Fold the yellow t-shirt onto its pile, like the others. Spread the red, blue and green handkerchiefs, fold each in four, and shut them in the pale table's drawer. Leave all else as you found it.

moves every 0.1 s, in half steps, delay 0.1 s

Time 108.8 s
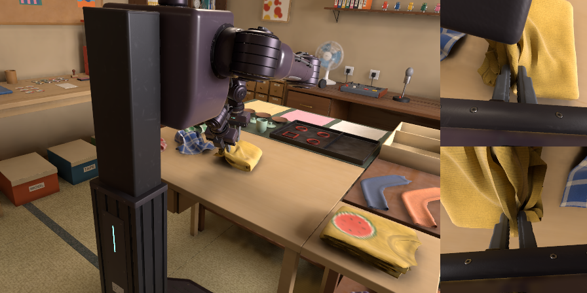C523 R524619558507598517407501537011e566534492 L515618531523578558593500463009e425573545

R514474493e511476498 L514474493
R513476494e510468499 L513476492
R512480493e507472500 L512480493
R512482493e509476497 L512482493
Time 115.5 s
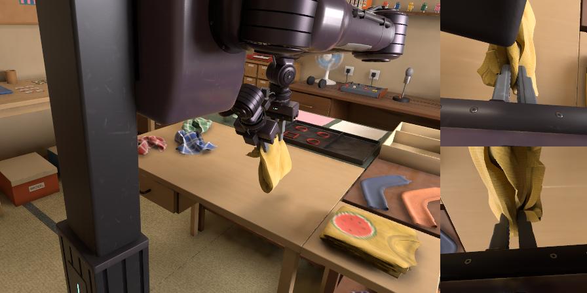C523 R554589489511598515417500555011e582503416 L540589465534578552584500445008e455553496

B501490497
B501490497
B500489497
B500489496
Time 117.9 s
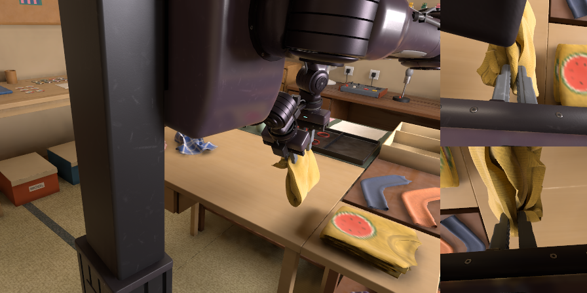C523 R571589473511598515419500559011e596503400 L556589450536578551581500442008e472553484

hold
hold
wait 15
R499498502 L499498502 B499499500
R501498506 L501498506 B497498500
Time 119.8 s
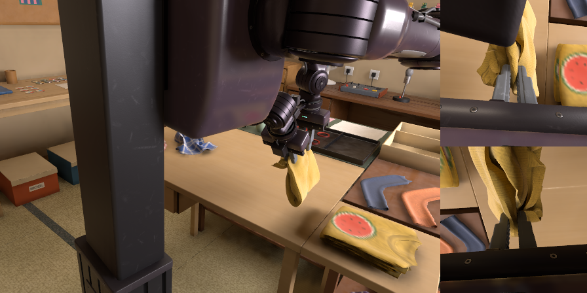C523 R571589473511598515419500559011e596503400 L556589450536578551581500442008e472553484

R502498508 L500500507 B495497500
R499498504 L499500504 B495497500
R499498502 L499498502
R500498500
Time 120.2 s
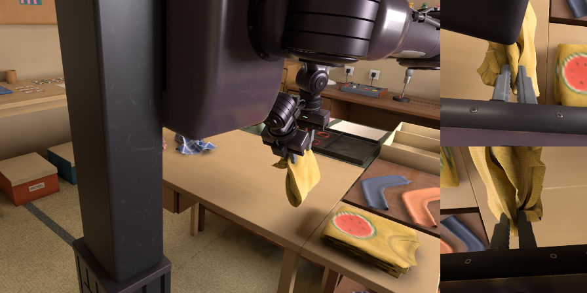C523 R571589473511598515419500558011e594503399 L556589450536578551581500442008e470553483

hold
hold
hold
hold
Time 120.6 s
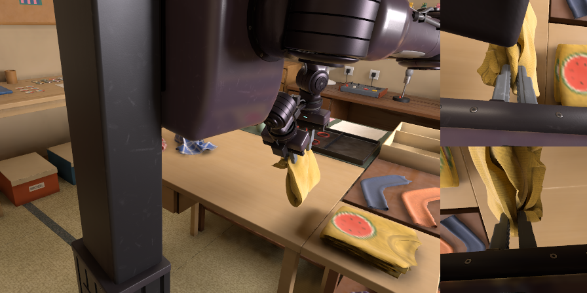C523 R571589474511598515419500559011e594503399 L557589450536578551581500442008e470553483

hold
hold
hold
hold
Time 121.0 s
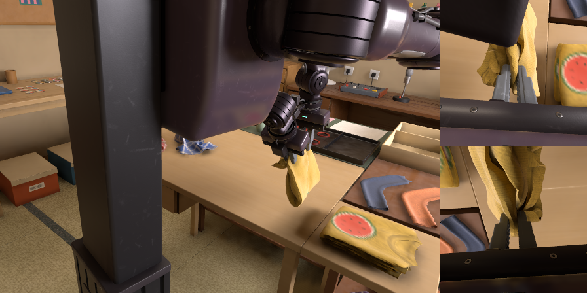C523 R571589473511598515419500559011e594503399 L556589450536578551581500442008e470553483

hold
hold
hold
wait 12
R499508497e499510502 L498508499e498512499
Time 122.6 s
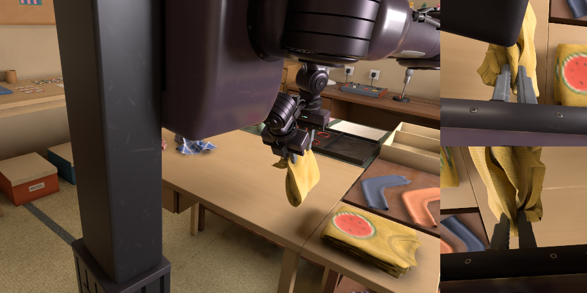C523 R571589473511598515419500559011e594503399 L556589450536578551581500442008e470553483

R499524497e499526502 L498524499e498526499
R498536499e499538502 L498536499e499538497
R498538499e499542502 L499538497e499542497
R498530499e499536502 L499532497e499538497
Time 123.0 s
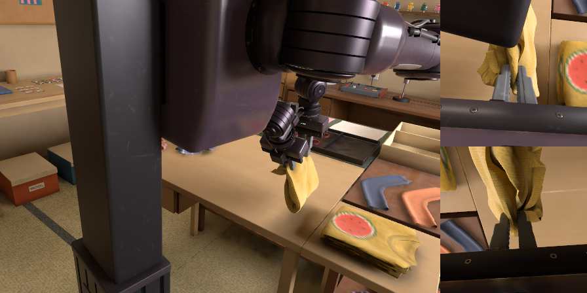C523 R571597473511598515419500559011e594510399 L556596450536578551581500442008e470560483

R499514497 L499516497e499522497
hold
hold
hold
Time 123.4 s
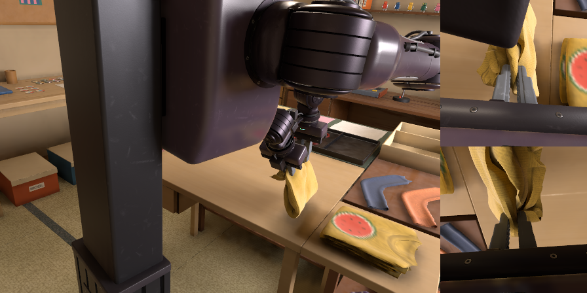C523 R571599473511598515419500559011e594513399 L556598450536578551581500442008e470562483

R498500499 L498500499
hold
hold
R505498492 L505498492
R513498484502500501500 L511498483500502500500
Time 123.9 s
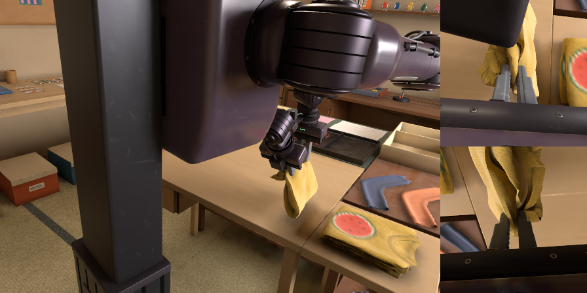C523 R572599473511598515419501559011e595513398 L557598450536578551581500442008e471562482

R518498480503500502500 L515498481
R519500479502500504500 L518500480500502500500
R520500477 L519500479
R520498477502502504500 L519498479501504498500
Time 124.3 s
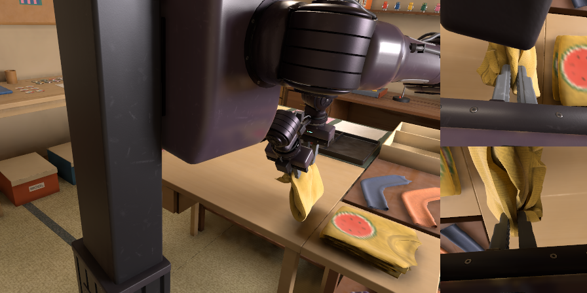C523 R576599468509598516419498558011e599513392 L561598445537578550581500441008e476563480

R521498478 L520498477
R524500475503500502500 L522498476
R526500474503500502500 L524498475500502500500
R526500474502502504500 L524498475500504500500
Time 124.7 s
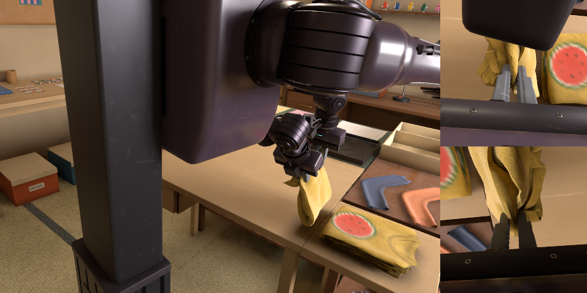C523 R582599463507598519419495559011e603514384 L566598441538578550580500439008e481564476

R526500474502502504500 L524500475
R529498474502500504500e514496464 L526500474498504499500
R529498474502500504500e513490465 L526498474
R529500474503500502500e511496464 L525498476500504500500
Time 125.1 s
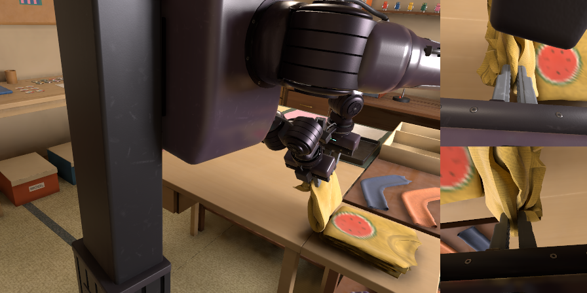C523 R589599458504598520420491559011e606513376 L572598435539578549578500438008e487564471

R529500474503500502500 L527498477501506498500
R528500475504500505500 L528498475501506498500
R528500475505502508500 L528500475501508498500
R530500476506502506500 L530500476501510498500
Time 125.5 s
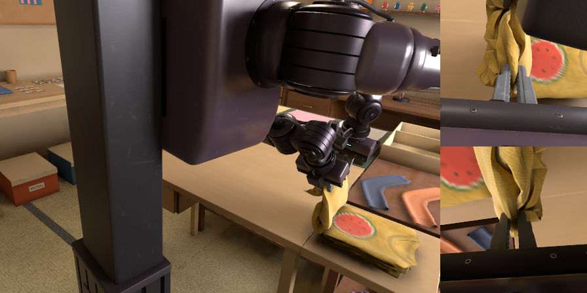C523 R596599452501597523420486559010e609513366 L579598430542577548575500434008e493564467

R529500478504500505500 L529500478500510500500
R528502480504500505500 L526502479498510499500
R525502480504500505500 L523504479499508497500
R523502479504500505500 L522502481501508498500
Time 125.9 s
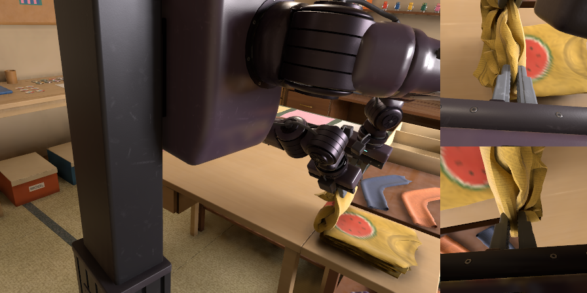C523 R602600447497596526421481558010e610514358 L586599425545577545571500429008e496563463

R522504481506500506500 L521504483501510498500
R521508483506500506500 L519506481501510498500
R519510486504500505500 L517508485501508498500
R516510487502500504500 L516510487501508498500
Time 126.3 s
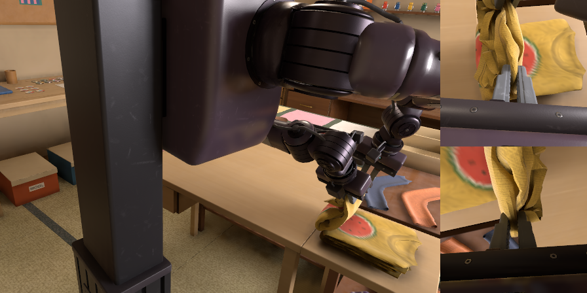C523 R608602443492595530422476557010e610515352 L591601421549576543566500425008e499562461

R513510487502500504500 L515510488501508498500
R512510489504500505500 L512510489499508497500
hold
L499500497
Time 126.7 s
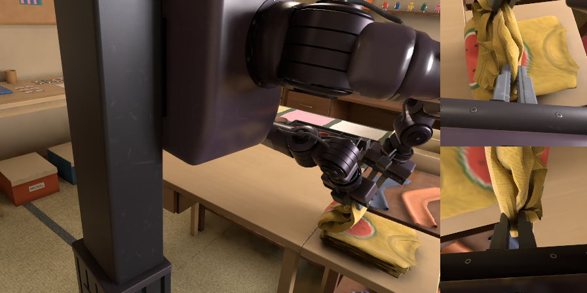C523 R611604441489594532422472557010e609516349 L594603419551575541562500422008e501562460

R497498501 L497498501500500500500
R497498501
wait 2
R497498501
R496498502
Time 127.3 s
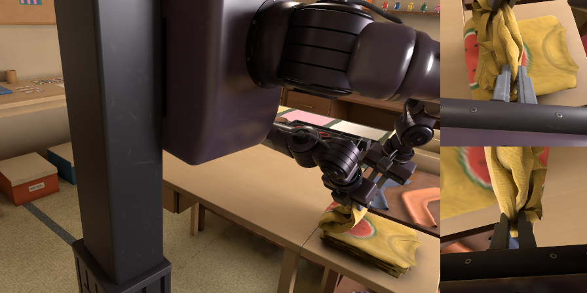C523 R610604441489594532422472557010e609516349 L594603419551575541562500422008e501562460

hold
hold
R496498499
L497498501
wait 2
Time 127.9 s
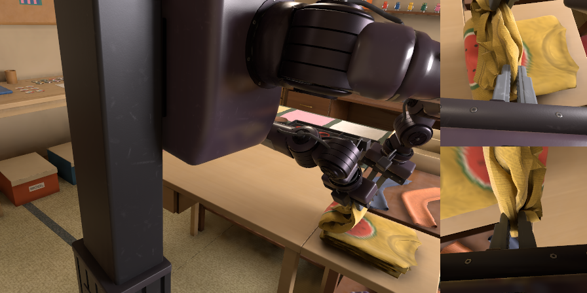C523 R610604442489594532422472557010e609516349 L594603419551575541562500422008e501562460

R502500497502502501500 L502502497500502500500
R507504493502502504500 L507506493500504500500
R512508489504500505500e500498493 L510508488501506498500
R513510487506500506500 L512510489501508498500
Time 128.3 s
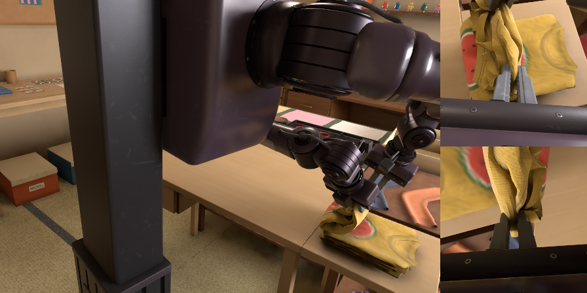C523 R612606440487593533423469557010e609516348 L596605418552575540561500420008e502562459

R513512487506500506500 L512512489501508498500
R513514487505500508500 L513516487499510497500
R512516489505500508500 L513518487499510497500
R512516489506502506500 L511518490500508500500
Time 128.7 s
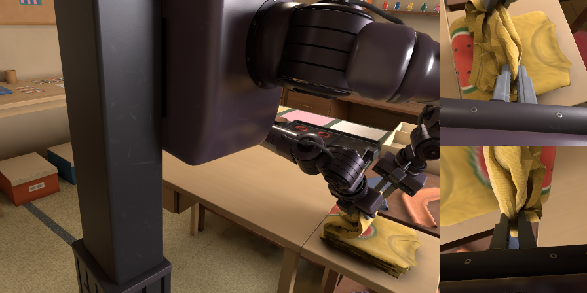C523 R616609437482591537425463555010e609517345 L599608415556574537555500417008e503561457

R510518488506502506500 L509518489500508500500
R509520489506500506500 L509518489501508498500
R507518493506500506500 L508518491501508498500
R507518493506500506500 L507518493499508497500
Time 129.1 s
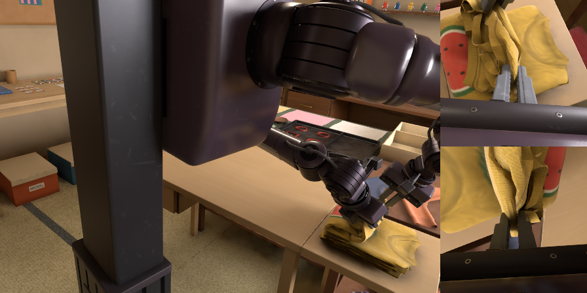C523 R618614435478589541428457554010e608520344 L602613413558574534551500414008e505561456

R506516494504500505500 L503518495499506497500
R503516495504500505500 L502514497501504498500
L501508498
hold
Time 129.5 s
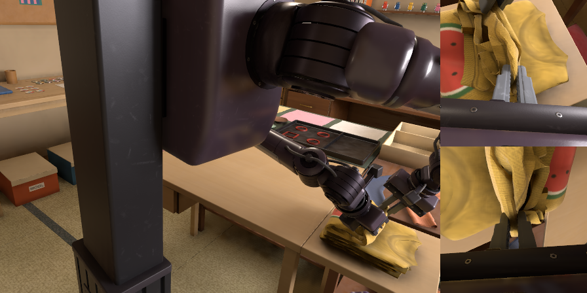C523 R620617434475587543429453553010e608522343 L603616412560573533548500412008e505560455

hold
hold
R497500501500500500518 L497498501500500500520
hold
hold
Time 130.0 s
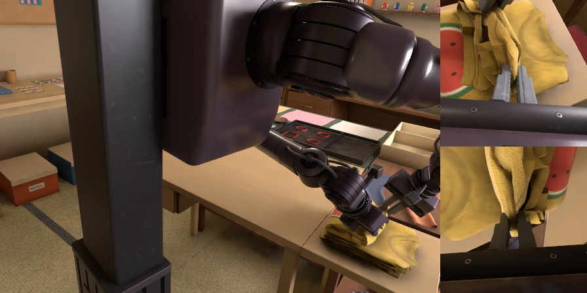C523 R620617434475587543429453553016e608522344 L603616412560573533548500412016e505560455

hold
hold
hold
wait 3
R498488499498500499500 L494490501500502500500
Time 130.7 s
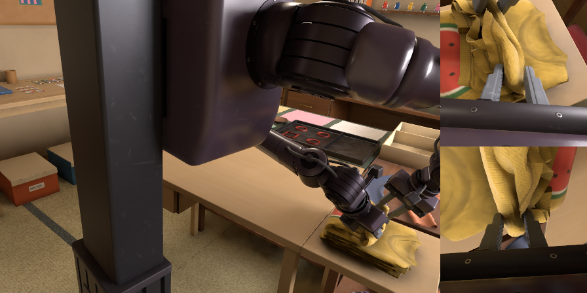C523 R620617434475587543429453553028e608522344 L603616412560573533548500412028e505560455

R502476497497500498500 L493476503500504500500
R504468498 L492468505498504499500
R502468497498498499500 L492468505498504499500
R503468495497498498500 L493470503500506500500
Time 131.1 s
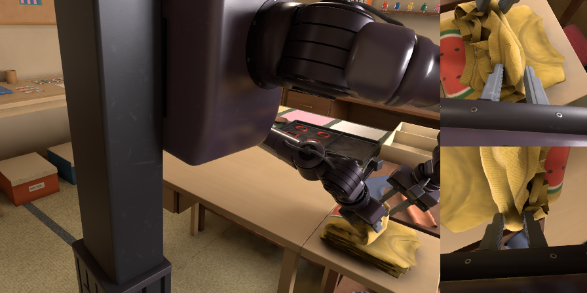C523 R621611434475588542428455553028e608519342 L602610413561573530545499411028e503560458

R503468495498500496537 L493470503500506500490
R498476496499490494500 L491478506500508500480
R489486498502480494500 L489490510501514498500e487496523
R487492498502474494500 L489496514501518498500e483496530
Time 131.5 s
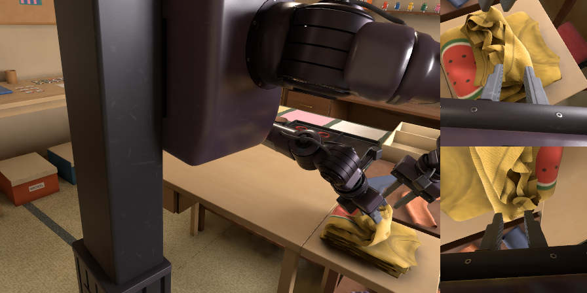C523 R621606433476589539423458548033e608516342 L601606414563573526538500408017e501560462

R487494498500472493500 L489496514500518500500e481500528
R487492498500474493500 L490496512498518499500e478502526
R485490497500474493500 L491496511499520497500
R485490497501474491500 L488498511501520498500
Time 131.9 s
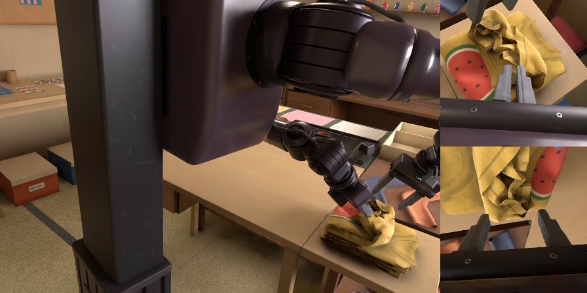C523 R619605432473590534413462530065e609514344 L599606417567572516524500403006e496560469

R487490498501474491500 L488496511500518500500
R487492498500472493500e501486520 L488496511500518500500
R487492498502472494500e502488518 L487496513499518497500
R487492498502474494500e500490514 L489494514499518497500
